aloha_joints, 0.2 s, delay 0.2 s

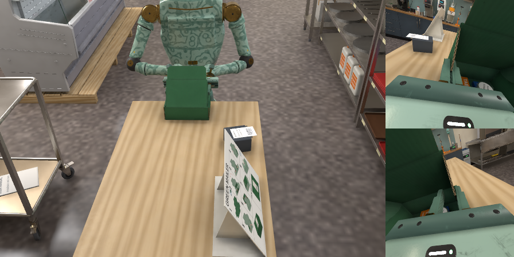R joints 30 28 -73 113 -24 -99 121, 483 -114 121, 99 -13 -9, -13 -99 -7, 28. L joints 13 21 -50 112 -42 -62 91, 498 92 120, 100 -5 -8, -5 -100 -1, 2. Torso joints 334. Base. Camera 2307 120 1176, -81 -5 -58, -4 100 -4
[0.228, 0.364, -0.876, 1.961, -0.735, -1.077, 1.584, 0.02, 0.526, 0.483, -1.277, 1.974, -0.427, -1.719, 2.110, 0.26, 0.334, 0.000, 0.000, 0.000]

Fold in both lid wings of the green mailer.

[0.233, 0.380, -0.879, 1.965, -0.727, -1.066, 1.572, 0.00, 0.607, 0.790, -1.327, 2.343, -0.088, -1.644, 1.762, 0.58, 0.333, 0.000, 0.000, 0.000]
